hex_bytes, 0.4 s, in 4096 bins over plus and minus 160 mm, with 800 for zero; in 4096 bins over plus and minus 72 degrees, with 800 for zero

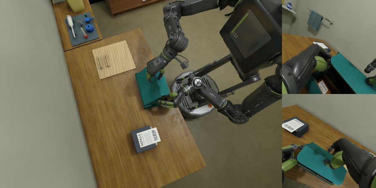R 67 669 299, 3 98 -18, -93 -3 -35, 19, tips 15 23 125, 15 71 125, 7 43 74, -10 40 66, -21 39 60. L 101 735 199, -96 27 3, 8 19 98, 0, tips 17 -39 124, 25 -54 126, 6 -50 123, -10 -43 56, -22 -42 51. Base. Camera 1631, -1 95 31, 100 1 0

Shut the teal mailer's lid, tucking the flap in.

7F37CB82C7FC7FE81FCD48008008008008008008008008008008008008008008008017FB7EE800800800FFF87794888784070C8658037B1815800800800800800800800800800
